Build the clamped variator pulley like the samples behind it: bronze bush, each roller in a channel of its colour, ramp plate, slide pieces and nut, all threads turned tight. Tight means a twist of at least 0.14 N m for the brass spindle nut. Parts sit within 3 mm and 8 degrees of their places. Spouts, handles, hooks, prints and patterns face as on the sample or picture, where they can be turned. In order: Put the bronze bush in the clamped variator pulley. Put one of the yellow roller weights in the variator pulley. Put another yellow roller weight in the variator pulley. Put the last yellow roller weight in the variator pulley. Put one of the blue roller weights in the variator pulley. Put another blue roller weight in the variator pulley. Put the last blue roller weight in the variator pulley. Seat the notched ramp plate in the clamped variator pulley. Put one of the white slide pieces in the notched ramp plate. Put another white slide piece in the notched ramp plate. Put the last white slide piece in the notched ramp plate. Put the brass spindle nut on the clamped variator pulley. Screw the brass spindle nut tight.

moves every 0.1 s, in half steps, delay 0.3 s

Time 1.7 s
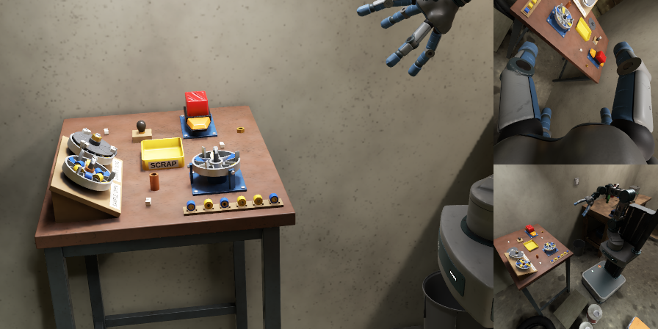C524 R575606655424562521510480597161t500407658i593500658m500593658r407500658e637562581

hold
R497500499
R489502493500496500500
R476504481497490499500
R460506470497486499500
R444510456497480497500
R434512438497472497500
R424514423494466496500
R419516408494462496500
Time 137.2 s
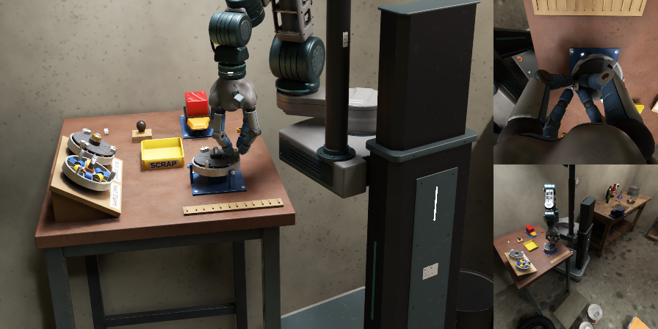C524 R488657638500600500420500560021t500480657i520500657m500520657r480500658e521564696

R509498501
hold
hold
hold
R501500502t500505500i495500500m500495500r506500499
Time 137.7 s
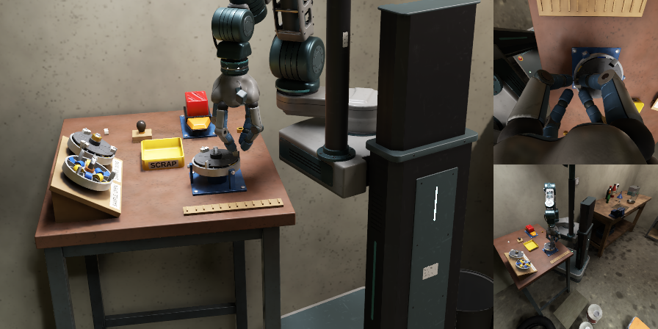C524 R490656638500600500420500560022t500480657i520500657m500521657r480500658e522564697

hold
Rt500505500m500495500r506500500
Rt500505500i495500500m500495500r505500500
Rt500505500i495500500m500495500r504500500
Rt500505500i495500500m500495500r505500500
Rt500505500i495500500m500495500r505500500
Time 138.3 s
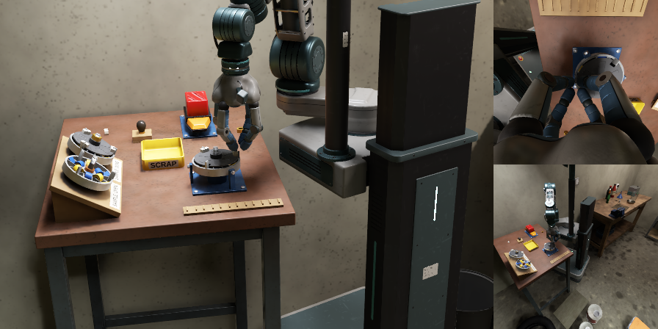C524 R490656638500600500420500560012t500485658i516500657m500516658r486500657e522564697

Rt500506500i494500500m500494500r506500500
R500502500t500506499i493500499m500493499r506500499
Rt500507496i493500496m500492496r508500496
Rt500508496i492500496m500491496r509500496
R500502500i491500496r510500496
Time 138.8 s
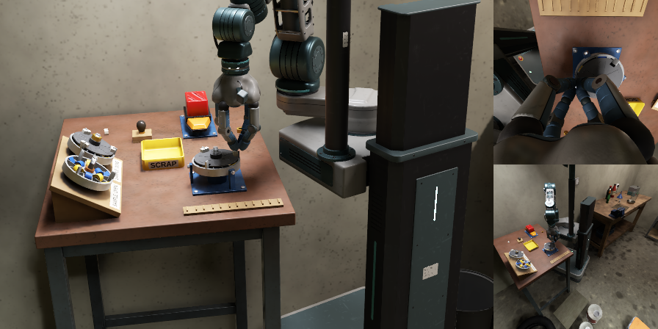C524 R490656638500600500420500560004t500489660i512500659m500512659r489500660e522564697

R500504500i491500496m500491496r510500496
R500506500
R500508500t500507496i492500496m500492496r508500495
R501508502
R501508502
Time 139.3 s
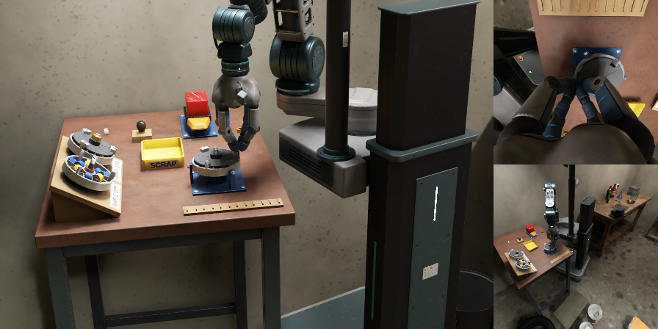C524 R490656638500600500420500560002t500490659i511500659m500511659r490500660e522564697

R500508500m500492496
R500508500t500506497
R500508500i493500496
R500508500
Rr508500496
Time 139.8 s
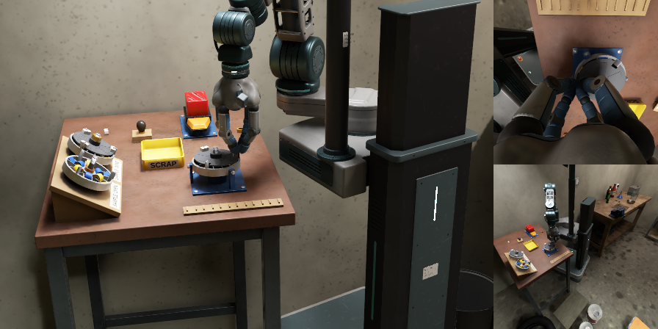C524 R490658638500600500420500560002t500490659i511500659m500511659r489500659e521564697

Rm500493496
Rt500505497
Rr507500496
hold
Ri494500496
R501502502t500503498i496500497m500495497r505500497
R501490502t500496498i503500498m500503498r497500498
R494476506498502501500t500488499i510500499m500510499r489500499
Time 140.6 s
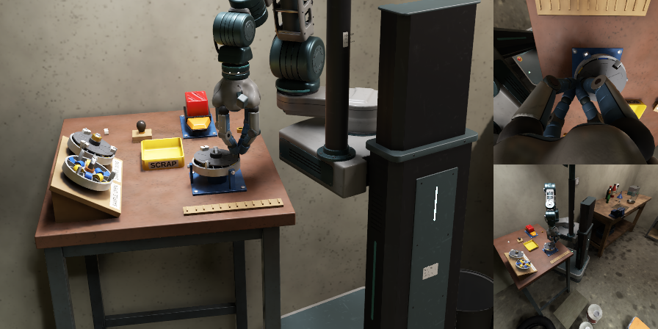C524 R490658638500600500420500560002t500490659i511500658m500511658r489500659e521564696

R481466517494508502500t500487499i512500499m500512499r487500499
R463468534487514507500t500491500i509500500r490500500
R448480550483518512500m500505500
R438492560479524518500r499500500
R435498561478528521500t500501500
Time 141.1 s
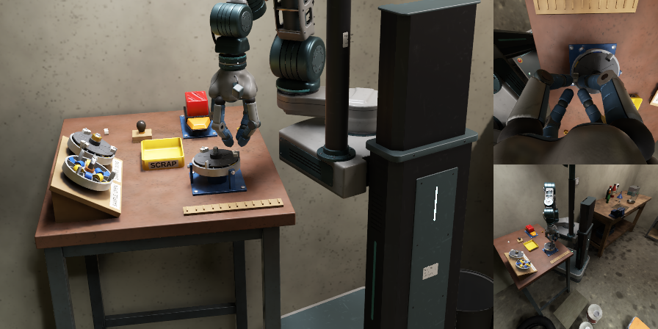C524 R486652642497600495423501564026t500477657i522500657m500521657r478500657e524563703

R435502561479530520500i499500500m500499500r501500500
R437504561481530519500
R437506561484532521500t500501500r501500500
R439508560486534520500r501500500
R438510558486536515500t500501500r501500500
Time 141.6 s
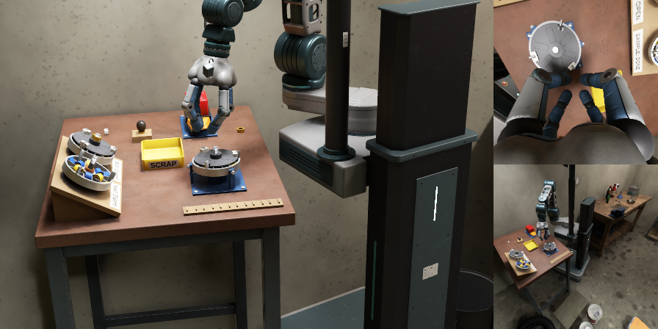C524 R468652657477595480442503581026t500477657i523500657m500522657r477500657e531562717

R436510559488536513500r501500500
R434510559491538510500
R435510557493538505500
R433510558494538500500
R433510558494538496500e458510494
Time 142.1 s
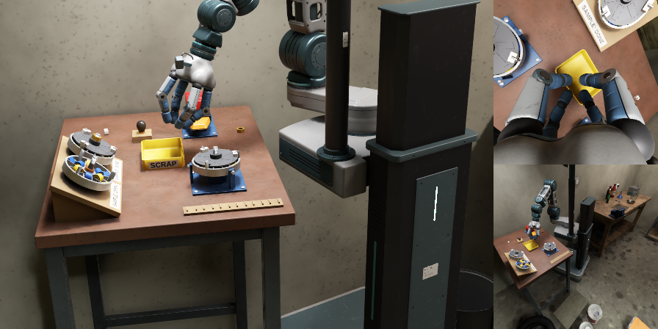C524 R452654672459589479468507594025t500478657i522500657m500522657r478500657e533562720

R433510558497538491500
R434512559497536486500
R431512556498534482500
R431512556498534477500
R433512558500534475500
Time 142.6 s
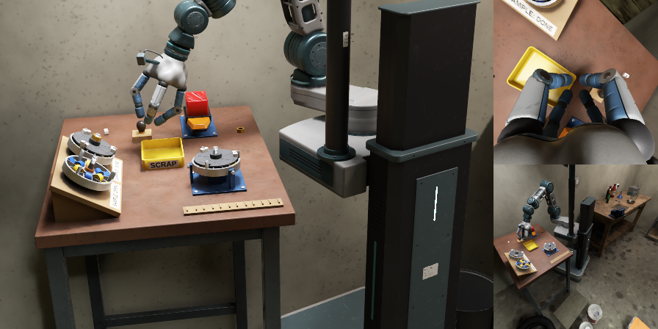C524 R432657690459591491506513599025t500478657i522500657m500522657r478500657e519565717

R433512556499530473500
R431512556498528471500
R430514559500526470500
R436514552500522475500
R444510545500518481500
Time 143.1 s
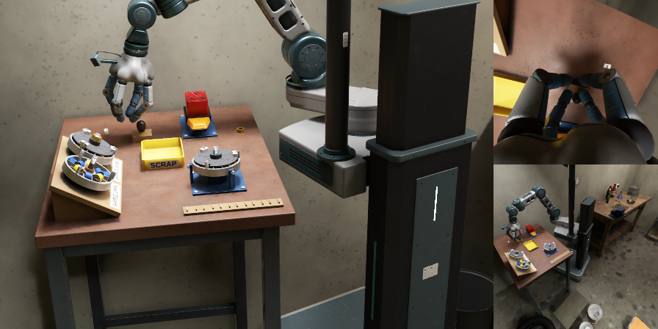C524 R416660703479598498535509593025t500478657i522500657m500522657r478500657e500572715

R458506536502514487500
R471504525501508491500
R483502512
R492500507500502500500
hold
